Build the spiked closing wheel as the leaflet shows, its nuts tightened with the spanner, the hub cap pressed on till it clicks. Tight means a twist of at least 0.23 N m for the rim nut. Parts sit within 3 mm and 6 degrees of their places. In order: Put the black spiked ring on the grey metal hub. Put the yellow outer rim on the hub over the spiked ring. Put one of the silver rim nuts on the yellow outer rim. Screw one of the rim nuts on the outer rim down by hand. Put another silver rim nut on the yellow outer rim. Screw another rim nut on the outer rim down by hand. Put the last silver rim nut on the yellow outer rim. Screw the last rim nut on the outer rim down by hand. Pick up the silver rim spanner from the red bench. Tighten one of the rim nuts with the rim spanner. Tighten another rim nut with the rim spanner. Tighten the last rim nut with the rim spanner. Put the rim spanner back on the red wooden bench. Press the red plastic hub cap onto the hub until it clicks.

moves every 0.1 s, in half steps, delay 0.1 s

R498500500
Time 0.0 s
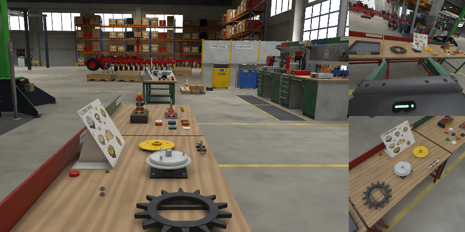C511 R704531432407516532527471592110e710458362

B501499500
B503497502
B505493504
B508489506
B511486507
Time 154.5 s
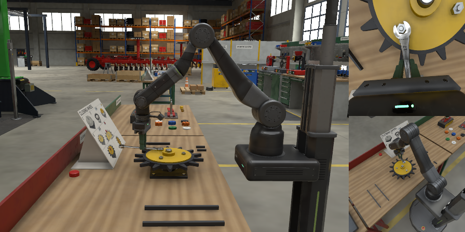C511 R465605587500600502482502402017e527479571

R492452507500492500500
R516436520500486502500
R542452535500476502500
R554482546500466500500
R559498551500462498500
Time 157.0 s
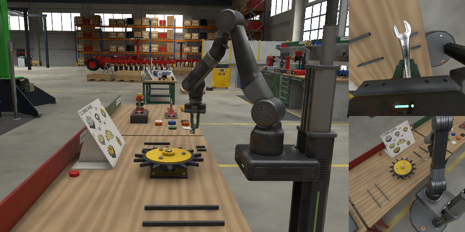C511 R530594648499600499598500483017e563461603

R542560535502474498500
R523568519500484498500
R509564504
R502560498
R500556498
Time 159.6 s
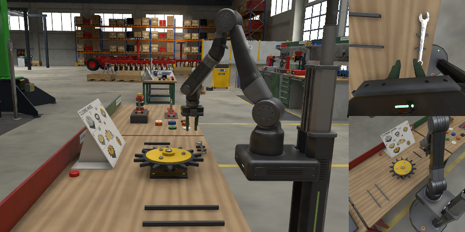C511 R522596639499600509598499518035e559461598

R424498423509482504500
R424500423509482504500
R424500423511480504500
R424500423511480504500
R424500423509482504500
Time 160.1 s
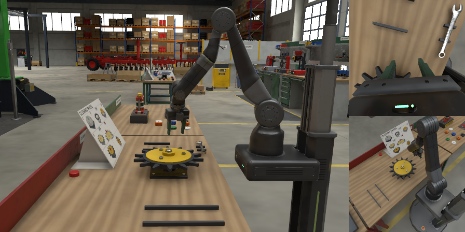C511 R501596618494598519594499535062e552462584

R424498425509482506500
R424498425509482506500
R424498425509480506500
R422498424507480506500
R422498422507482508500
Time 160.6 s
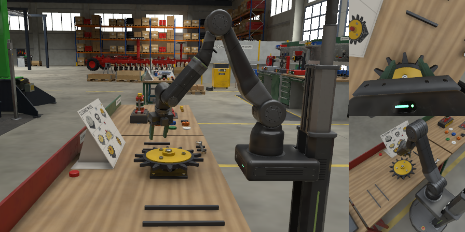C511 R479596597486595526586499551062e543466571

R424498423509482508500
R426498425509482508500
R424498425509480508500
R422498424509480508500
R419496430506482509500
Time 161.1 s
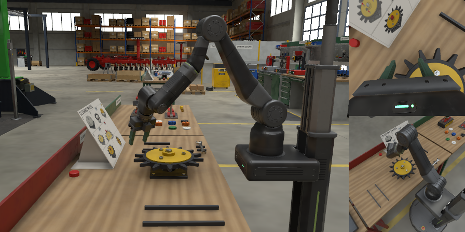C511 R458595576475592530576499565062e535473559

R413496437506480509500
R407498446508480510500
R401498455508480510500
R396496468506480509500
R394496478506480509500
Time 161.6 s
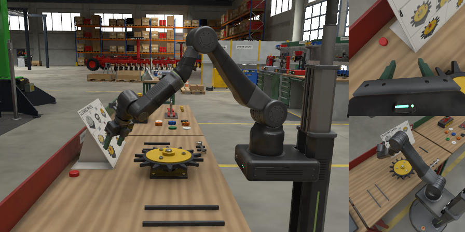C511 R432595560462587531563499578062e525484550

R392498488506480511500
R391502495506480511500
R396518499506482511500
R408540501504484509500
R434564502503488507500
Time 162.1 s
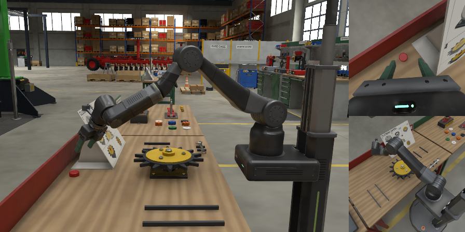C511 R403598557450582528548499588062e512501548

R461578502501494506500
R483568503501496504500
R495546503
R502522502500500502500
hold
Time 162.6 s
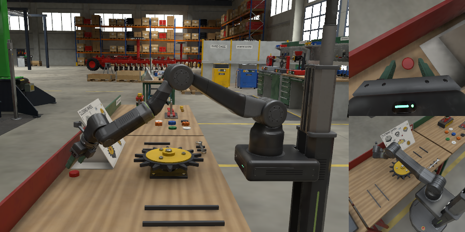C511 R394615557446580527543499590062e504519548

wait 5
R502498502
hold
hold
hold
R497498505
R492498509
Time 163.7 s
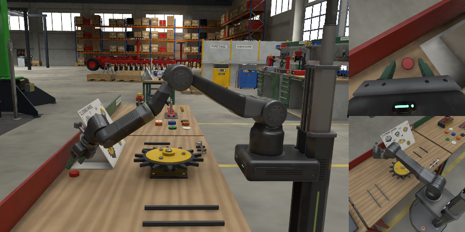C511 R394615557446580526544500590062e504519548

R494498509
R499498504
hold
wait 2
R500498500
hold
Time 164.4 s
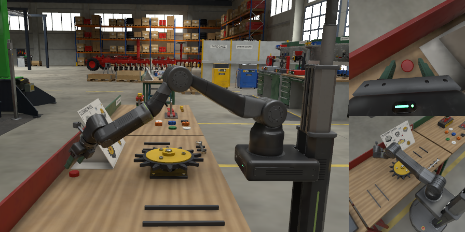C511 R393615558446580526544500590062e503520549

R502498500
hold
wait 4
R502512502
R502524502
R500530502
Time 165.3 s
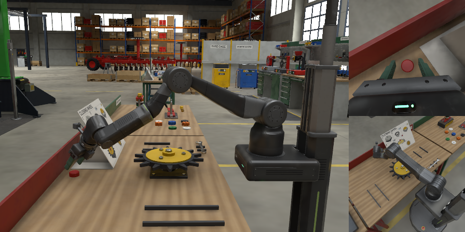C511 R393617558446580526544500590062e503521549

R500528500
R502526500
R502520500
R504512501
hold
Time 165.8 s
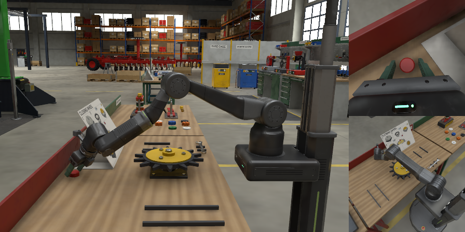C511 R392624558446580527544500590062e501527549

R502498500
R502498500500500500460
R502498500500500500460
R502498500500500500460
R502498500500500500460
R502498502500500500460
